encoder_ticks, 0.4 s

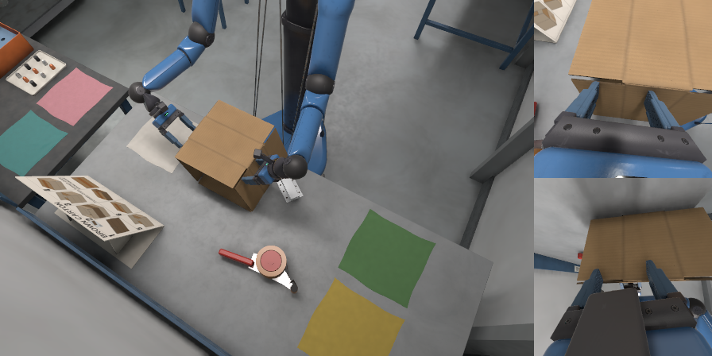R joints 10 19 71 52 -95 78, 555 -122 168, 5 79 -62, -99 -2 -10, 80. L joints 15 18 77 45 -99 79, 549 179 172, 8 -70 -71, -99 -1 -10, 80. Torso joints 830. Base. Camera 949 550 1239, -34 -27 -90, -53 85 -5
2161,2266,2853,2636,966,2939,80,2219,2253,2920,2563,919,2948,80,830,0,0,2048

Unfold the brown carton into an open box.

2154,2303,2747,2622,975,2946,79,2212,2287,2817,2550,929,2949,80,830,0,0,2048
